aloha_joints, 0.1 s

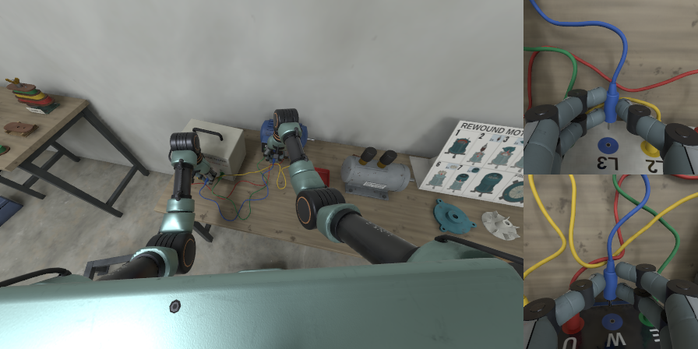R joints 38 -15 59 -6 -93 -70, 614 -86 75, 5 10 -99, 21 97 11, 8, tips 0 -13 145, 12 12 146, -12 11 146. L joints 20 -4 86 -3 -104 -107, 532 211 60, 4 -2 -100, 30 95 -1, 7, tips 0 13 145, 12 -12 147, -12 -12 147. Torso joints 734. Base. Camera 124 -3 721, 54 -3 -84, -5 -100 0
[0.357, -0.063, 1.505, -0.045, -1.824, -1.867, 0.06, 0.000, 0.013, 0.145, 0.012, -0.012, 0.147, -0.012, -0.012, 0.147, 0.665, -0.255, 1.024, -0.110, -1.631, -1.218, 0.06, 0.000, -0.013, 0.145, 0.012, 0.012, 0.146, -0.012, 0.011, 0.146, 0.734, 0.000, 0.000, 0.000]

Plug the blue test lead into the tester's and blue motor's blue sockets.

[0.384, -0.067, 1.465, -0.049, -1.811, -1.864, 0.00, 0.000, -0.002, 0.139, 0.012, 0.001, 0.142, -0.012, -0.001, 0.142, 0.700, -0.248, 0.965, -0.105, -1.610, -1.221, 0.00, 0.000, 0.000, 0.139, 0.012, 0.002, 0.141, -0.012, -0.001, 0.141, 0.734, 0.000, 0.000, 0.000]
